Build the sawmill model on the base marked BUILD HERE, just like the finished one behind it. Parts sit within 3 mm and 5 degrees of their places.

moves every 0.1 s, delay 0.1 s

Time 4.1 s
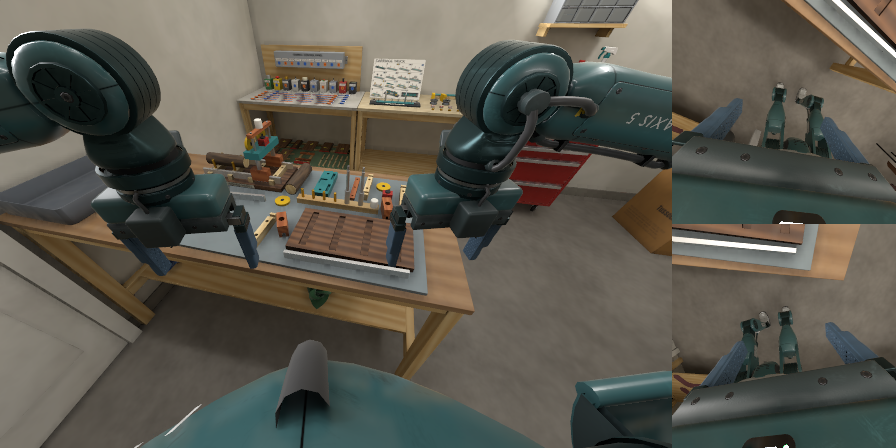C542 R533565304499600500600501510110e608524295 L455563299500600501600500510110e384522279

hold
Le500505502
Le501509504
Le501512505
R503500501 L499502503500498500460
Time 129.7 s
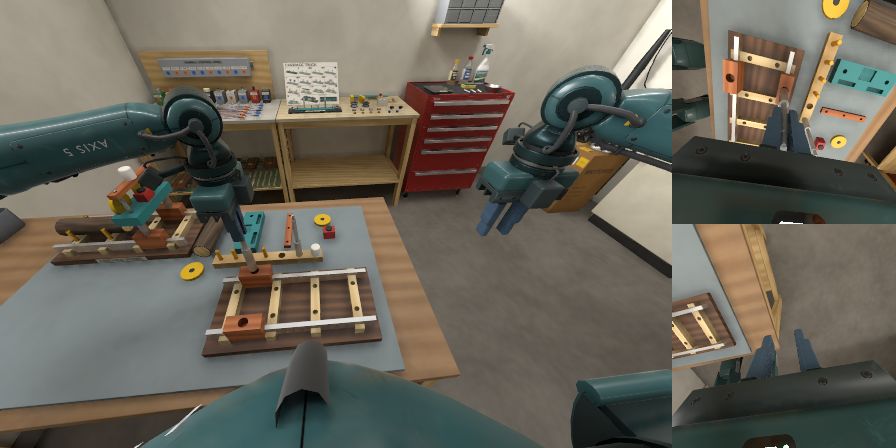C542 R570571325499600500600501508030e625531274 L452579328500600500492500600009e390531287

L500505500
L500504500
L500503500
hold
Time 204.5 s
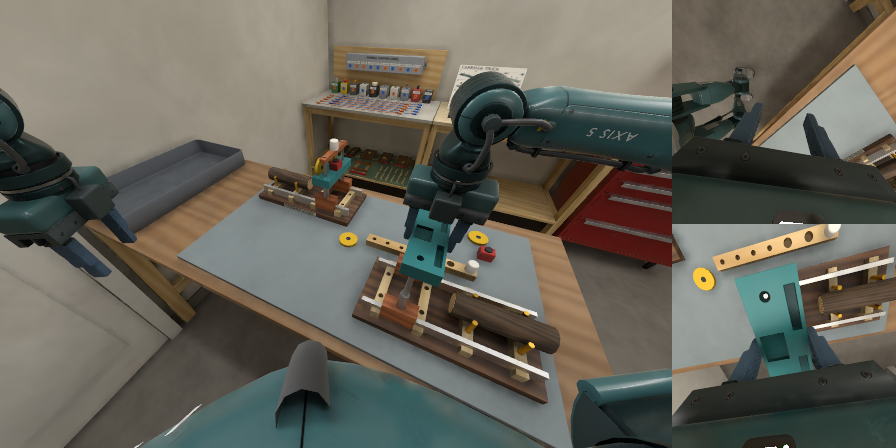C542 R538572319501600505590501456060e610524293 L411570309500600500491500600057e367533250

R499502500
R500503500
R500503500
hold
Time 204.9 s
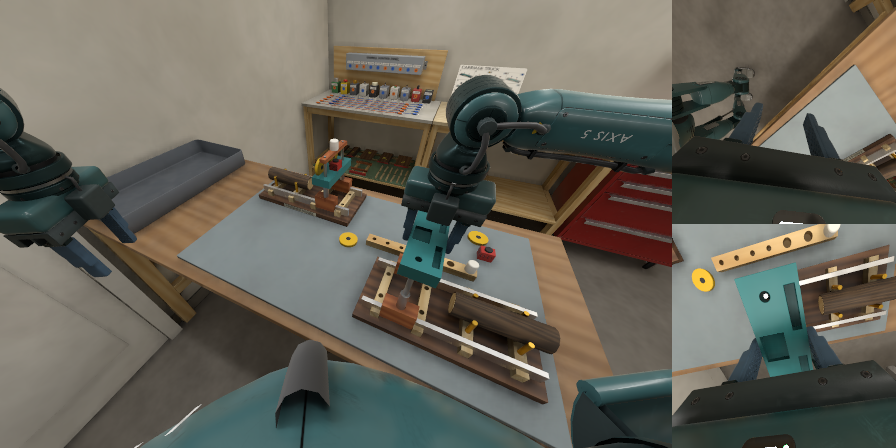C542 R538573319501600505590501456060e610524293 L411570309500600500491500600057e367533250

hold
hold
R500506500
R500513500
R500515500501500500500
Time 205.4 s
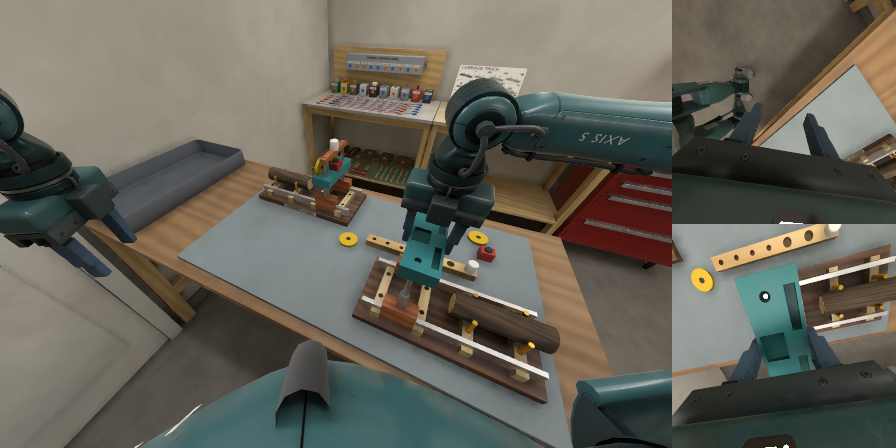C542 R538577319501600505590501456060e610525294 L411570309500600500491500600057e367533250

R499514500
R500515500
R500515500
R500515500e499503501
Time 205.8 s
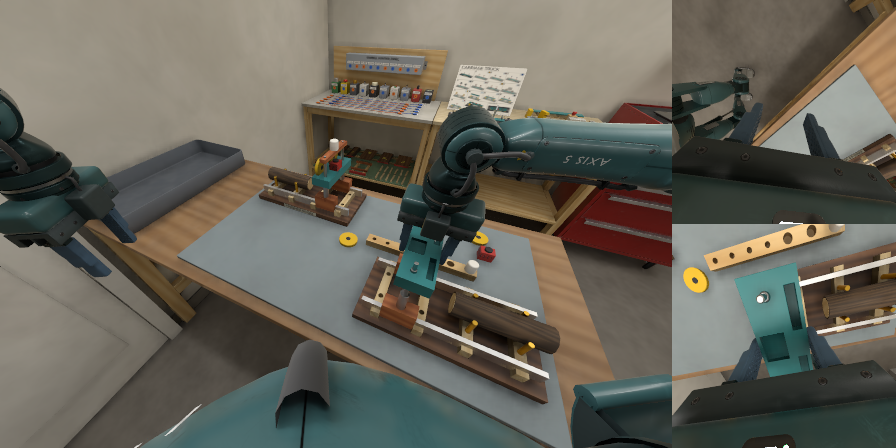C542 R538583319501600506590502456060e610528294 L411570309500600500491500600057e367533250

R499515500501500500500
R499514500
R500513500
R500510500
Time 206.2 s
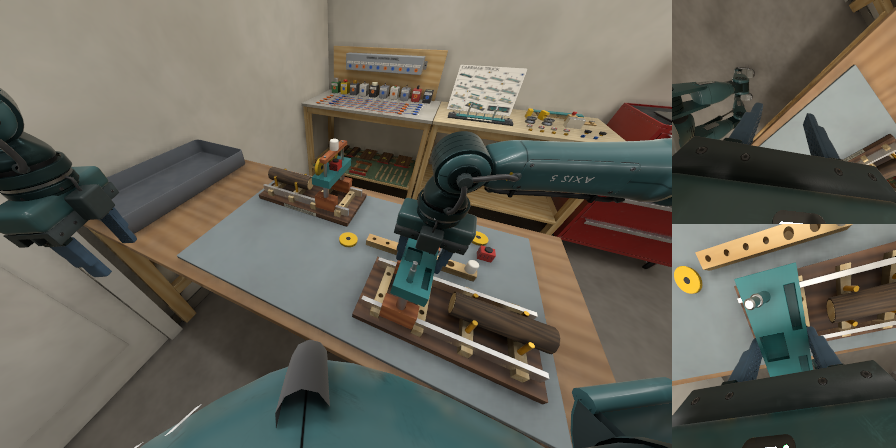C542 R538589319501600507590502456060e610530295 L411570309500600500491500600057e367533250

R500507500500500500510
R499503500501500500509
hold
R500500500
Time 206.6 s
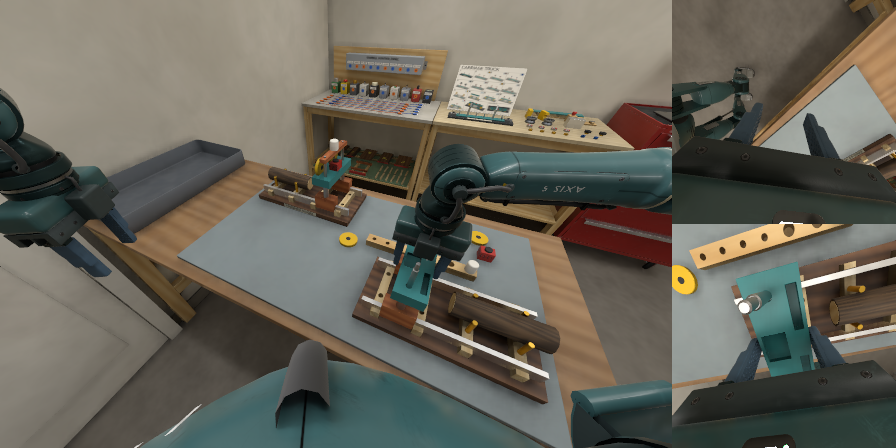C542 R538592319501600507590502456069e610531295 L411570309500600500491500600057e367533250

hold
hold
R500491500
R500481499
R500475499
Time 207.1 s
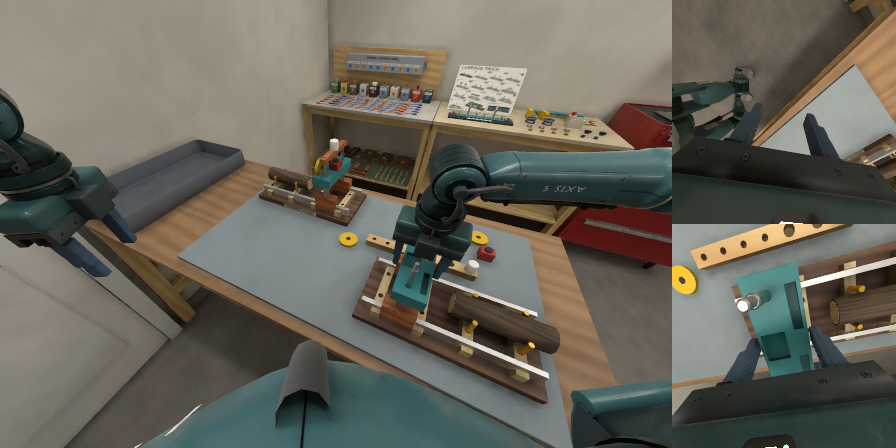C542 R538588319501600507590502456069e610530294 L411570309500600500491500600057e367533250

R501472499499501500500
R504463501499507500500
R511457504499514500475e503480491
R526466511499520500500
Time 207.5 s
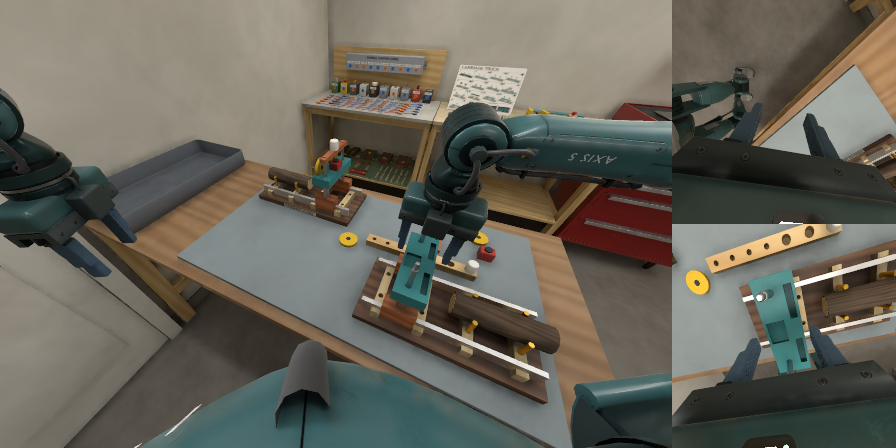C542 R540572320502600506585502447066e611523292 L411570309500600500491500600057e367533250

R542479520499524500500
R551496525498526501500
R552509527499528501500
R551516527499529501500
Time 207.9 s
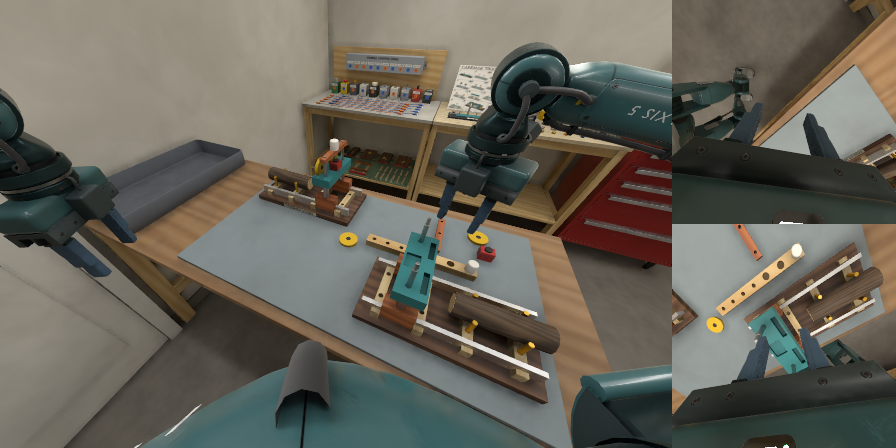C542 R557568328502600503562502422044e619526283 L411570309500600500491500600057e367533250

R551519527499530501500
R551521526499530501500
R550522526499530500500e506506491
R548525526500529500500
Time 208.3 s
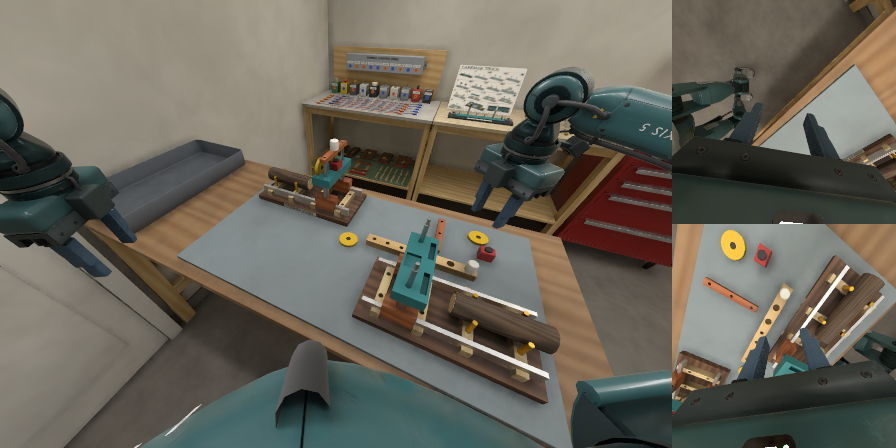C542 R583577341500600500516500401044e623531278 L411570309500600500491500600057e367533250

R545529525500528501500
R540537522500526501500
R533543519501524500500
R520545513501521500500
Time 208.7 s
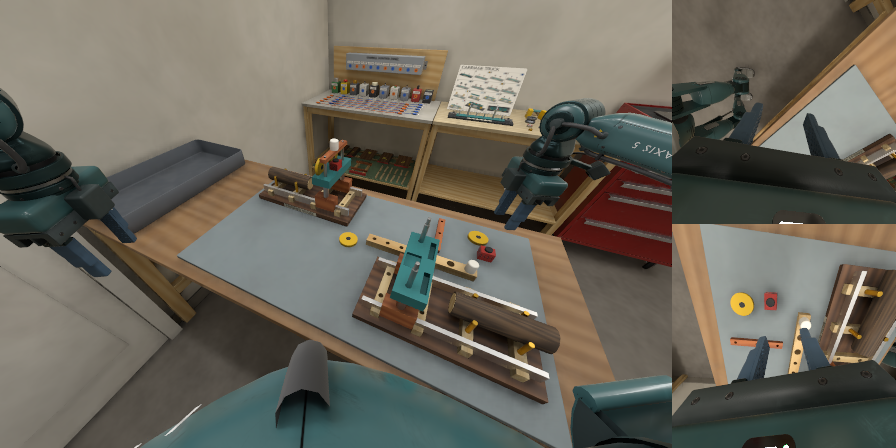C542 R599590350498600500480499402044e623535278 L411570309500600500491500600057e367533250

R509544507500517500500
R503538503501509500500
R500530501501503500500
R499520500
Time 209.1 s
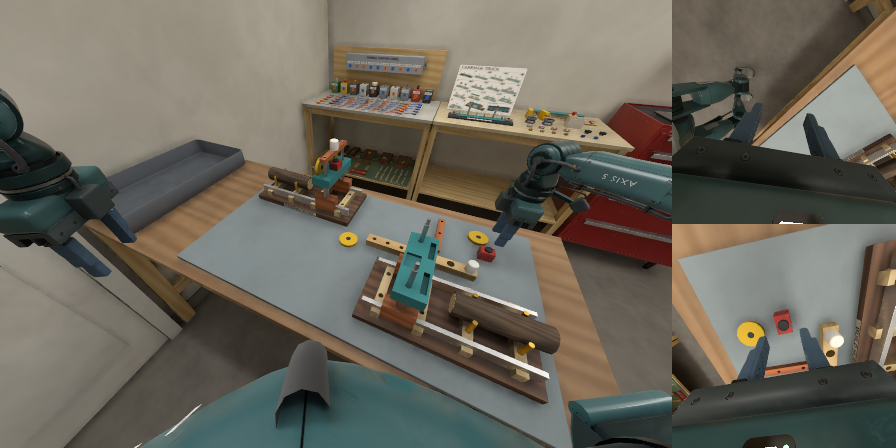C542 R603607353498600500460500408044e622539280 L411570309500600500491500600057e367533250

R499513500
R500507500
hold
hold
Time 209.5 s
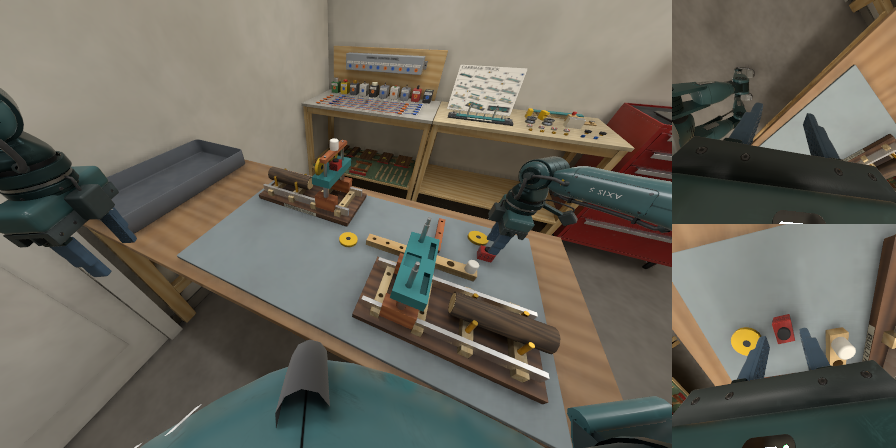C542 R603612353498600501460500408044e621541281 L411570309500600500491500600057e367533250

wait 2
R500507499500500499500
R499514499500500498500e498501504
R499517500e497500505
R500515501
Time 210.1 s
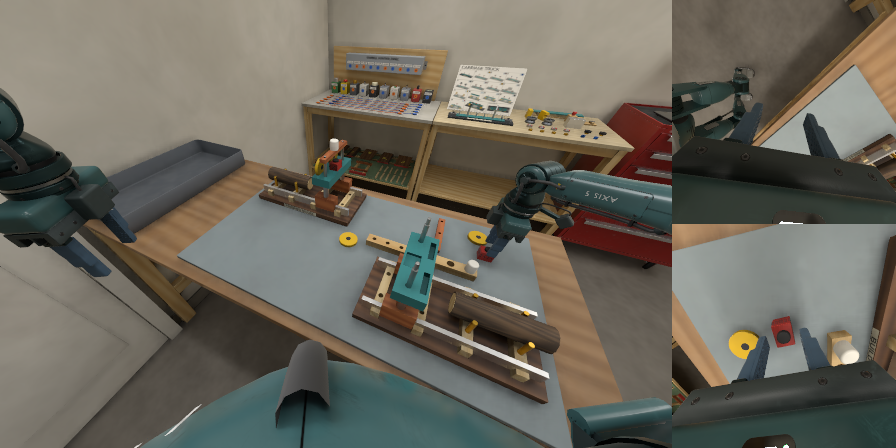C542 R603617353500600501460500408044e621541282 L411570309500600500491500600057e367533250

R500512500
R500508500
R500504500
R500501500
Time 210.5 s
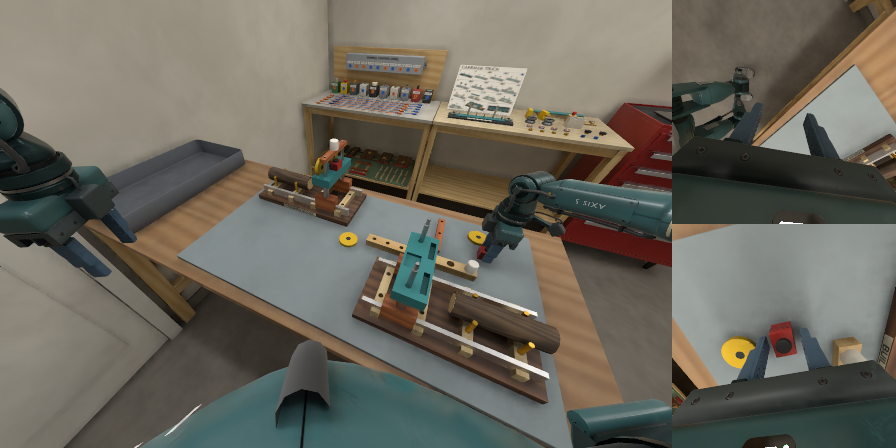C542 R603621353499600501460500408044e620542283 L411570309500600500491500600057e367533250

hold
R500499500500500500474
hold
R500500500
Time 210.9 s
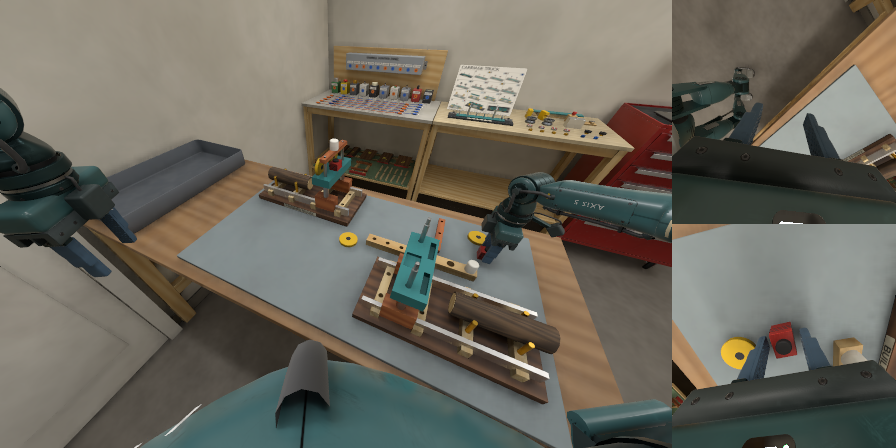C542 R603621353499600501460500408036e620542283 L411570309500600500491500600057e367533250

hold
hold
hold
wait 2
R500491500500499500500
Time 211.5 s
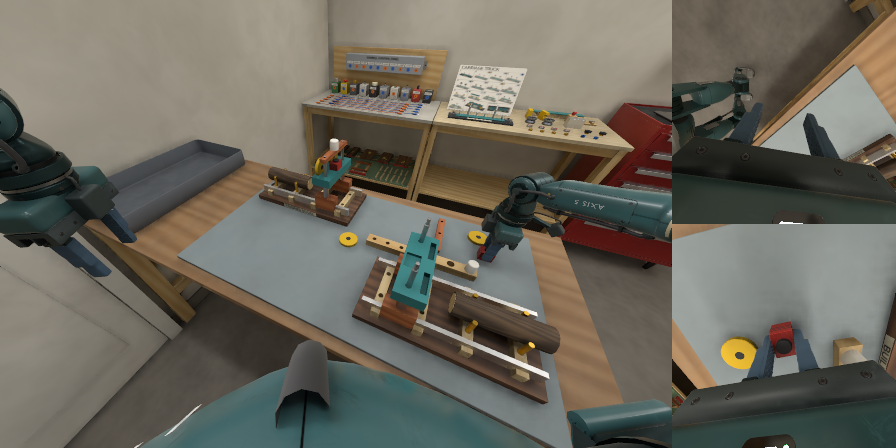C542 R603621353499600501460500408027e620542283 L411570309500600500491500600057e367533250

R498480499500497500500
R490470495501492500500
R480465490500486500500
R470462485500481500500
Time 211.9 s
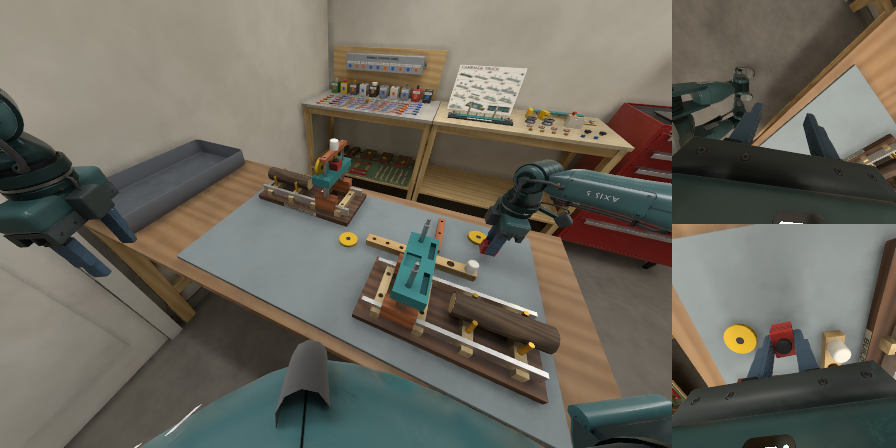C542 R598609351500600501471501404027e622539279 L411570309500600500491500600057e367533250

R462462481500477500500
R459462479500475500500
R457463479499473500500
R456463479499472500500
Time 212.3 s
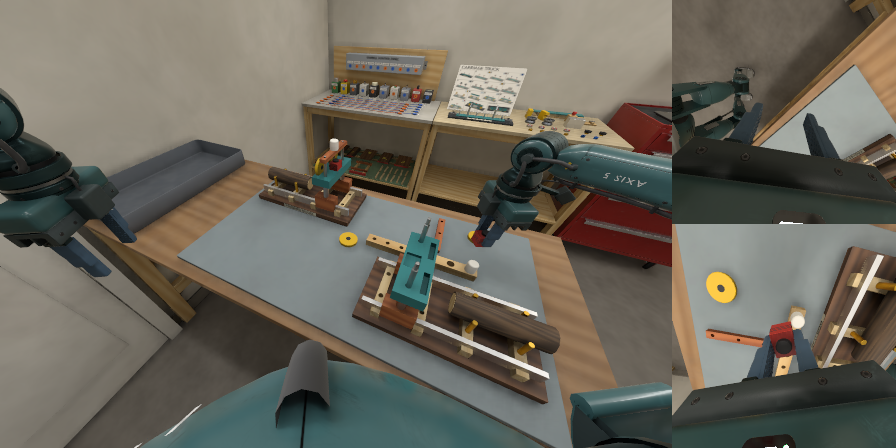C542 R581592342500600502508502400027e623535278 L411570309500600500491500600057e367533251

R457463479500471500500e494486508
R458463479500471500500e492483510
R457462479500471500500
R456463479500472500500
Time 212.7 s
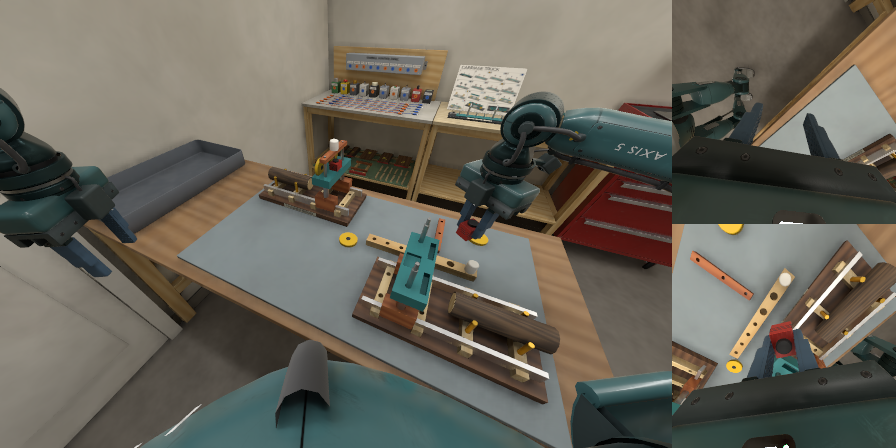C542 R562576332500600503550502414027e620528282 L411570309500600500491500600057e367533251

R455466479500473500500
R454474478499475500500
R455485478499476500500
R466508484500479500500e483495517
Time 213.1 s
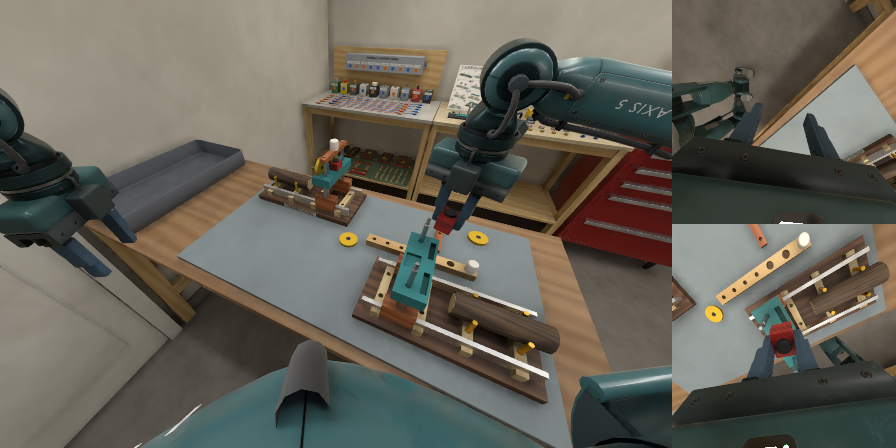C542 R540565321500600503582502443027e611522291 L411570309500600500491500600057e367533251

R479529491500484500500e491504511
R491535496500491500500
R498530499500496500500
R500520500
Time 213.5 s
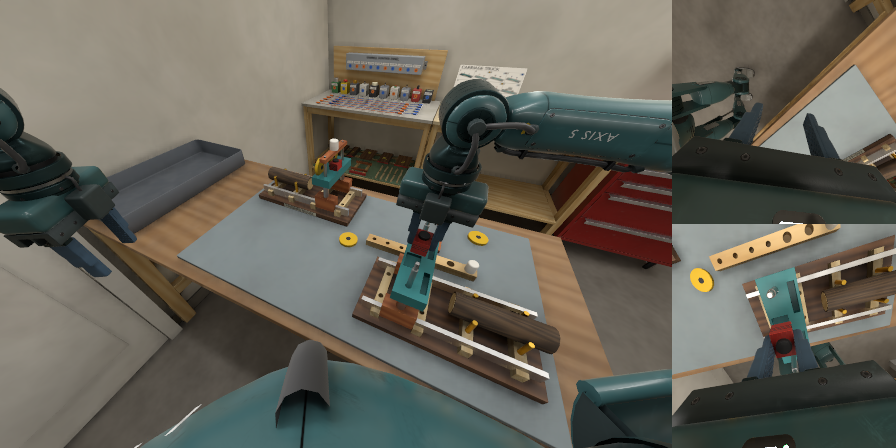C542 R537578320500600502589501454027e608525295 L411570309500600500491500600057e367533250

R500513500
R500507500500500501500
hold
hold
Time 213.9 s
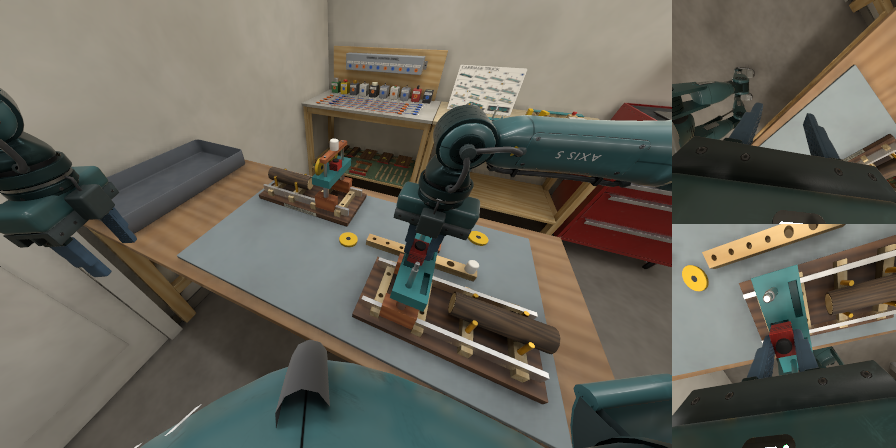C542 R537581320499600503589502454027e609527295 L411570309500600500491500600057e367533250

hold
hold
R498504501499498499500
R497509501498497499500
R497508500
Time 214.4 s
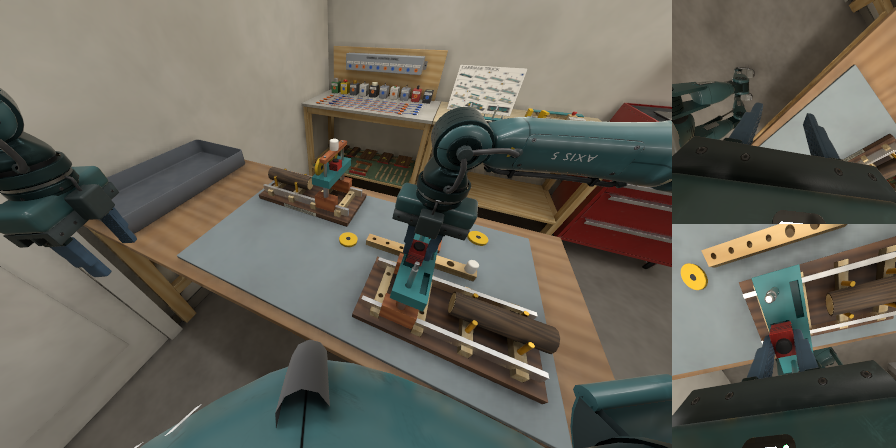C542 R536583320500600501590500456027e608527296 L411570309500600500491500600057e367533250

R499505500
R500503500
R500503500
R500504500
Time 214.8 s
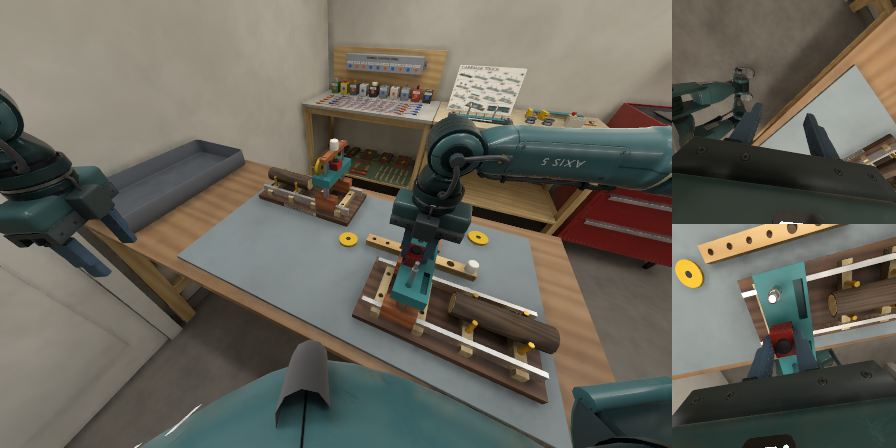C542 R535585320500600501590500456027e608528296 L411570309500600500491500600057e367533250

R500504500
hold
hold
R500501500500499500510
hold
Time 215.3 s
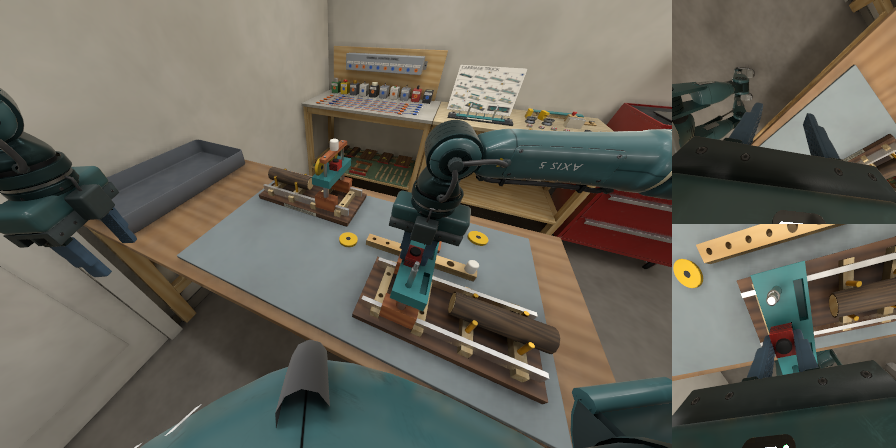C542 R535585320500600501590500456027e608529297 L411570309500600500491500600057e367533250

R500500500500500500500
hold
R500498500
R500491500
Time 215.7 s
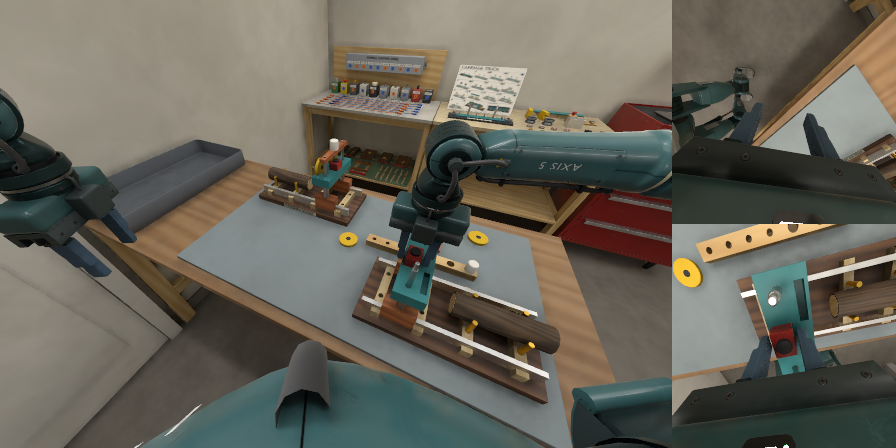C542 R535585320500600501590500457037e608529297 L411570309500600500491500600057e367533250

R500483500
R500477501500501500500
R498476505501503499500
R489485519504506498500e485487510
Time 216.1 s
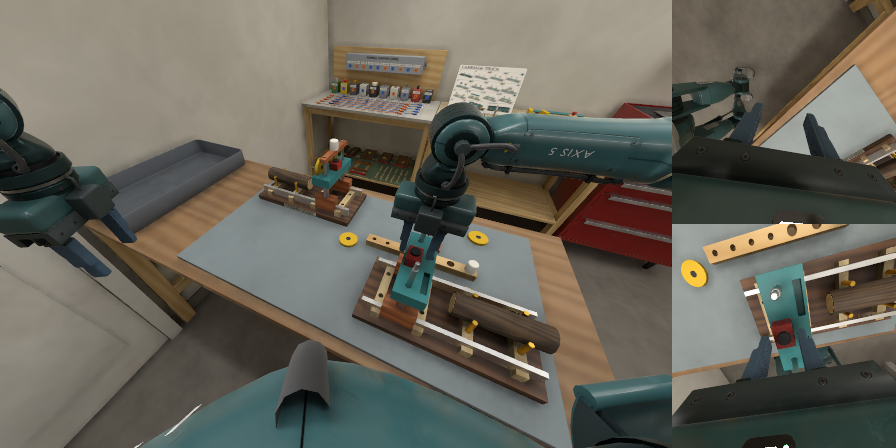C542 R535576321500600501589500455037e607525297 L411570309500600500491500600057e367533251

R479495533507510496535e472488520
R473505543508514495500e461492526
R471514548509516494500
R471518550511517492500
